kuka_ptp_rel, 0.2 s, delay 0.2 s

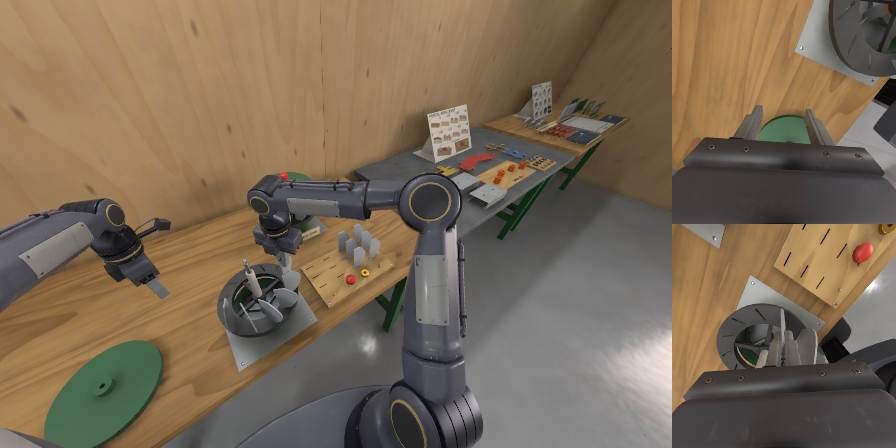R joints -2 41 43 83 -43 81 92, 477 -32 179, 2 1 -100, -63 -77 -2, 2. L joints 7 27 8 79 -24 76 -53, 513 285 176, 0 -1 -100, -86 -51 1, 60. Torso joints 503. Base. Camera 52 -29 671, 70 -26 -66, -35 -94 0

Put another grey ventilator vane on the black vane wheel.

R: PTP_REL {A1 0.04, A2 0.00, A3 -0.03, A4 0.10, A5 -0.01, A6 -0.10, A7 0.01}
R: GRIP(0.1)
